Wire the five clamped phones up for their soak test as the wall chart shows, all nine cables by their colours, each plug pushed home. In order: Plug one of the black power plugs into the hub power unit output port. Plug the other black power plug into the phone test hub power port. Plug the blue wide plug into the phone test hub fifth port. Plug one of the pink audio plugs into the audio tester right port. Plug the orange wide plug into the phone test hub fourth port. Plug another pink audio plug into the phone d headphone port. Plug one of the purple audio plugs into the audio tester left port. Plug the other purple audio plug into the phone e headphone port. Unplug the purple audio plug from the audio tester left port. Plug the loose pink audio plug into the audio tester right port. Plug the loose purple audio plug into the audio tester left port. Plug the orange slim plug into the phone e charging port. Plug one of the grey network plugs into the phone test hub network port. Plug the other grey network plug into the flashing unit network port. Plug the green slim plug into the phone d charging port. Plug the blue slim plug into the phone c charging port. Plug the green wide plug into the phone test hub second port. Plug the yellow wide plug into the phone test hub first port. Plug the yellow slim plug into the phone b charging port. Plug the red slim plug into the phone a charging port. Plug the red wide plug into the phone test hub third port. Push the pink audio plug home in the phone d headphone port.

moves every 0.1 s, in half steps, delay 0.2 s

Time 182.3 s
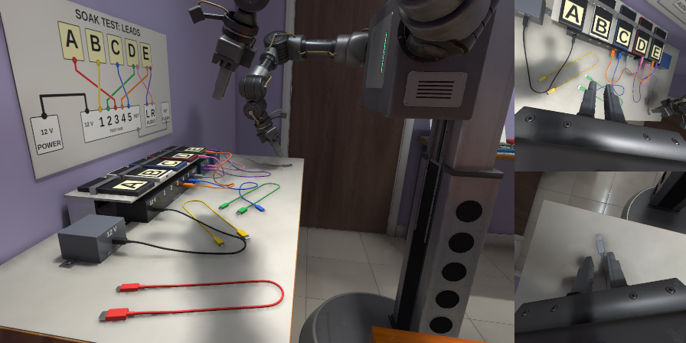C516 R523569537548586516531500405023e517466561 L475506418466587535516469594014e511446335

R521532507
R515524505
R510518502e505522509
R507514503e510522513
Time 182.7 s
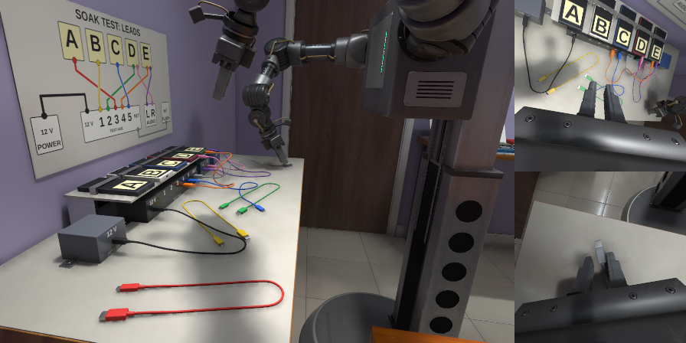C516 R527576539548586515530500405023e518471563 L475506418466587534516469594014e511446335

R504508502
R502504501
hold
hold
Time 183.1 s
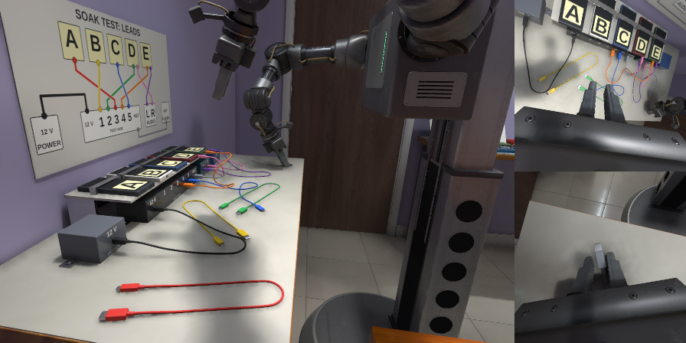C516 R528577539548587515530500405023e518474565 L475506418466587534516469594014e511446335

hold
R500500500500502500477
hold
hold
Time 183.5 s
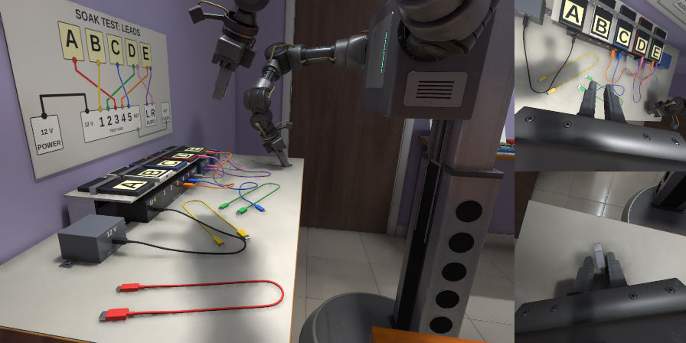C516 R528577539548587515530500405023e518474565 L475506418466587534516469594014e511446335

hold
hold
hold
R500494500
R500484500
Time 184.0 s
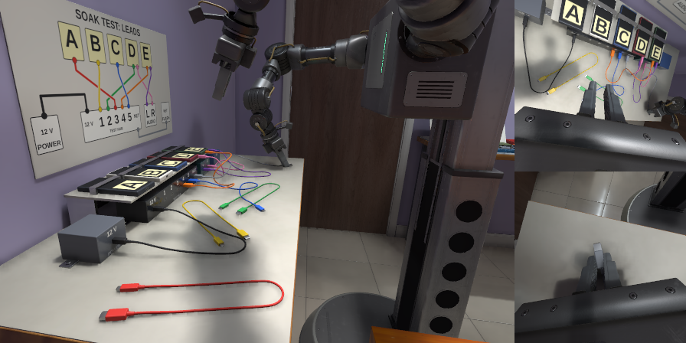C516 R528577539548587515529500404013e518474565 L475506418466587534516469594014e511446335

R499470502500496500500
R497456503500488500500
R494448504500474500500
R488448503500458500500
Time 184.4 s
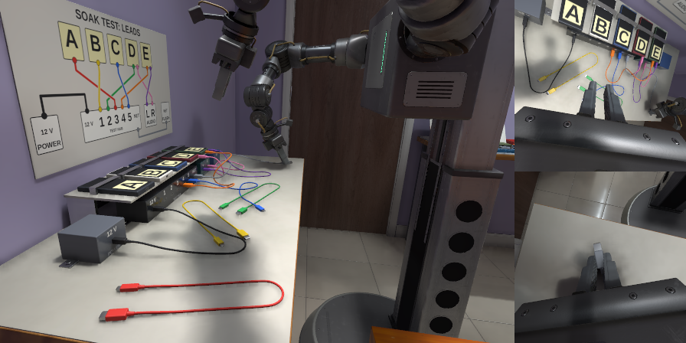C516 R527572539547587516533500405013e519470566 L475506418466587534516469594014e511446335

R478454506500446500500
R466464507500440500500e480454445
R457476507501440498500
R451484507501440498500
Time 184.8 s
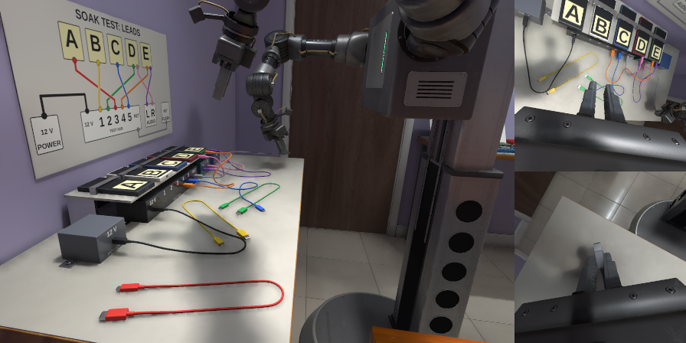C516 R523563540539587531562500421013e516461559 L475506418466587534516469594014e511446335

R448490508500440500500
R449494506499440502500
R452498505499442502500
R452498505500440500500
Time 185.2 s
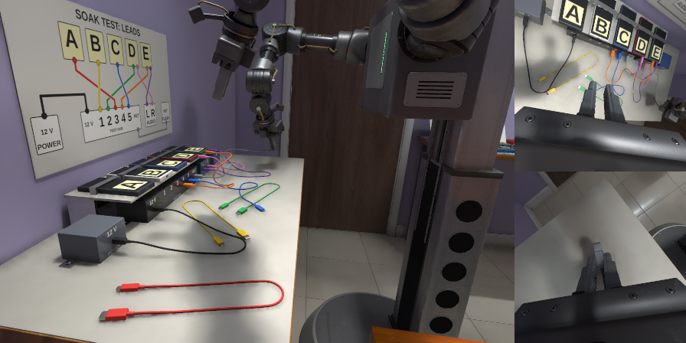C516 R513561542524587544588499453013e513457549 L475506418466587534516469594014e511446335

R450498504502440501500
R448500503502440501500e496484479
R451500502500440500500
R452500500499442502500
